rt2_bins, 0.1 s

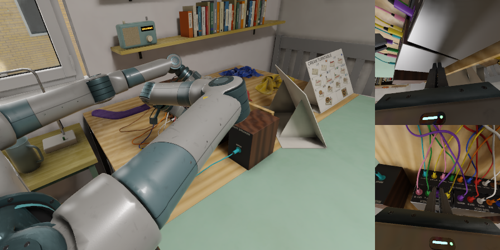R 742 22 128, 65 -22 -73, 33 94 0, 10. L 891 -8 176, 29 -67 -69, 92 39 1, 3. Base. Camera 98 -420 595, 69 50 -53, 56 -83 -7

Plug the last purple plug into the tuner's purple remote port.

0 130 128 128 128 128 128 255 128 128 128 128 128 128 242 128 128 128
